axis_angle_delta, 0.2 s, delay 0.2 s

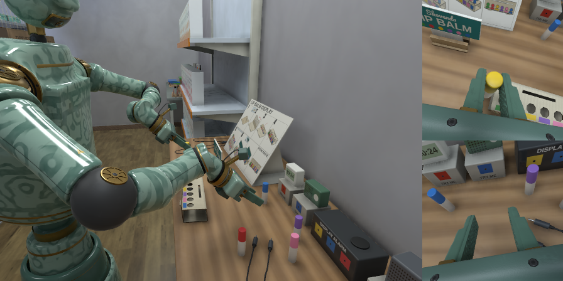R 614 -178 111, 76 9 -64, 11 -99 -1, 42. L 451 116 167, 75 0 -66, 1 -100 0, 19. Base. Camera 383 -779 506, 17 93 -33, 98 -18 -1

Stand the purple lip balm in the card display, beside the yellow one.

right position: 6.4 -6.2 0.1; rotation: 0.01 -0.28 -0.96 7.8
left position: -0.4 -9.1 -2.0; rotation: -0.05 -0.04 -1.00 4.5; gripper: 1.5
base: 0.0 0.0 0.0
